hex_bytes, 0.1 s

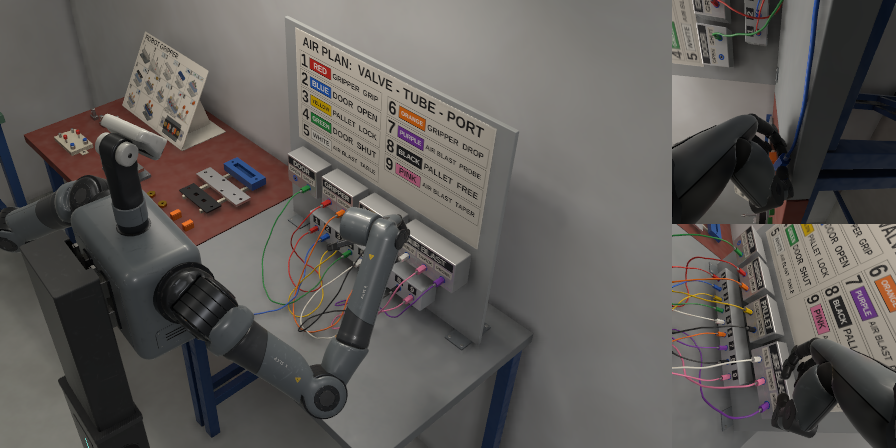R 142 1151 1298, 46 89 2, 17 -11 98, 9, tips 17 29 108, 26 64 109, 6 44 75, -13 40 67. L -472 1480 1603, -31 67 67, -79 21 -57, 1, tips 16 -34 106, 25 -57 108, 6 -45 64, -14 -43 57. Base. Camera 1485, 0 63 77, 100 0 0

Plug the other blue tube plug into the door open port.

800800800800800800E8A8008008008008008008008008008008008007B079D7A680982883AFFF8007EB7F88008207ED8008008008007FE7F0800800800
